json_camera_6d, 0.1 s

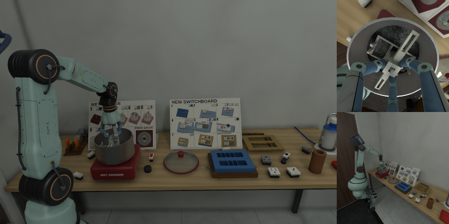R -272 127 1056, 2 91 41, 100 -2 -2, 32, tips 0 -24 145, 21 12 146, -21 12 146. Base. Camera 724, -5 -91 -41
{"arm": {"position": [-0.272, 0.127, 1.056], "rotation": [0.007, -0.410, 0.912, 1.000, -0.017, -0.016], "gripper": 0.032, "thumb": [0.000, -0.024, 0.145], "index": [0.021, 0.012, 0.146], "middle": [-0.021, 0.012, 0.146]}, "base": [0.000, 0.000, 0.000]}

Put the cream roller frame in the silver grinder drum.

{"arm": {"position": [-0.272, 0.127, 1.056], "rotation": [0.006, -0.410, 0.912, 1.000, -0.018, -0.014], "gripper": 0.037, "thumb": [0.000, -0.028, 0.145], "index": [0.024, 0.014, 0.146], "middle": [-0.024, 0.014, 0.146]}, "base": [0.000, 0.000, 0.000]}
